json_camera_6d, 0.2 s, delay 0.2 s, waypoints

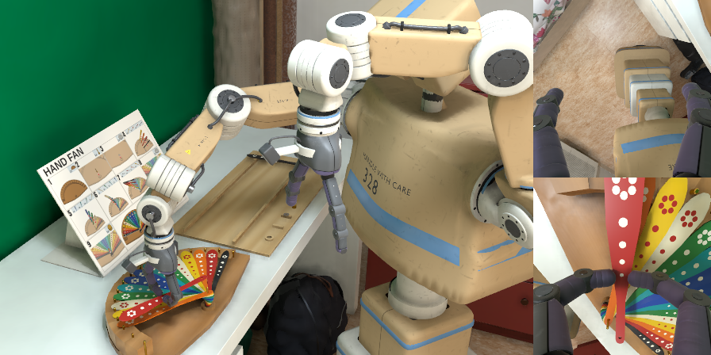R -221 260 1409, -3 88 48, -67 -38 64, 11, tips 0 -14 130, 0 13 130. L 72 63 990, 0 89 46, -44 -41 80, 126, tips 0 75 146, 0 -74 147. Base. Camera 1678, 0 -89 -46
{"right": {"position": [-0.221, 0.260, 1.409], "rotation": [-0.744, 0.302, -0.596, -0.667, -0.376, 0.643], "gripper": 0.011, "thumb": [0.000, -0.014, 0.130], "index": [0.000, 0.013, 0.130]}, "left": {"position": [0.072, 0.063, 0.990], "rotation": [-0.896, 0.207, -0.392, -0.444, -0.410, 0.797], "gripper": 0.126, "thumb": [0.000, 0.075, 0.146], "index": [0.000, -0.074, 0.147]}, "base": [0.000, 0.000, 0.000]}

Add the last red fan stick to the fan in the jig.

{"right": {"position": [-0.222, 0.258, 1.408], "rotation": [-0.750, 0.303, -0.588, -0.661, -0.339, 0.669], "gripper": 0.000, "thumb": [0.000, -0.012, 0.128], "index": [0.000, 0.009, 0.127]}, "left": {"position": [0.073, 0.063, 0.990], "rotation": [-0.896, 0.206, -0.393, -0.444, -0.410, 0.797], "gripper": 0.126, "thumb": [0.000, 0.075, 0.146], "index": [0.000, -0.074, 0.147]}, "base": [0.000, 0.000, 0.000]}
